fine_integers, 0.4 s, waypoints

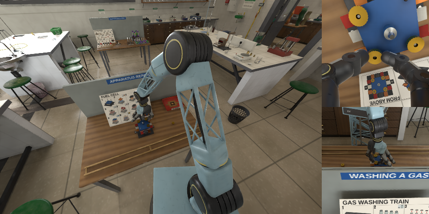R 595 312 892, 0 0 -100, 6 100 0, 18, tips 0 -22 175, 30 113 167, 0 19 177, -30 115 165. Camera 21 201 1644, 69 -2 -73, -3 -100 0
59519,31225,89169,-953,-31374,43,1807,0,-2240,17465,3034,11257,16701,0,1897,17697,-3035,11516,16494

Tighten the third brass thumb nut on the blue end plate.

59580,31139,89241,-13584,-28350,-7,277,0,72,16476,3034,10957,16899,0,-1601,15944,-3034,10517,17137
